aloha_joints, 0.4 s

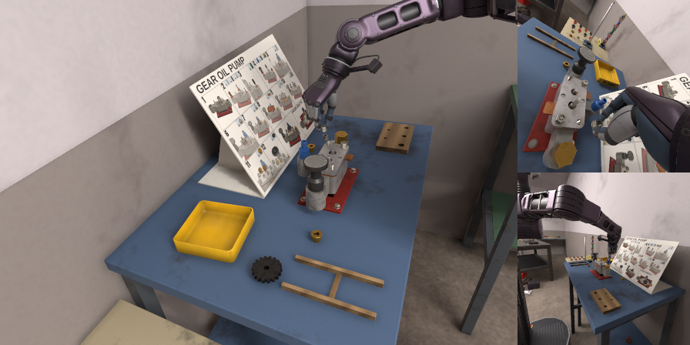R joints 89 65 -105 92 116 -46 -47, 500 -250 133, 0 -1 -100, 48 87 -1, 4, tips 13 26 104, 13 47 105, 5 38 52, -9 35 47, -18 35 42. Torso joints 741. Base. Camera 281 449 518, 41 -71 -57, -89 -44 -10
[1.558, 1.127, -1.828, 1.609, 2.017, -0.803, -0.823, 0.04, 0.013, 0.026, 0.104, 0.013, 0.047, 0.105, 0.005, 0.038, 0.052, -0.009, 0.035, 0.047, -0.018, 0.035, 0.042, 0.741, 0.000, 0.000, 0.000]

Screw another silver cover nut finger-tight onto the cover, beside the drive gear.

[1.505, 1.122, -1.812, 1.607, 2.091, -0.840, -1.007, 0.00, 0.013, 0.035, 0.101, 0.014, 0.039, 0.102, 0.005, 0.038, 0.052, -0.009, 0.036, 0.047, -0.018, 0.035, 0.042, 0.742, 0.000, 0.000, 0.000]
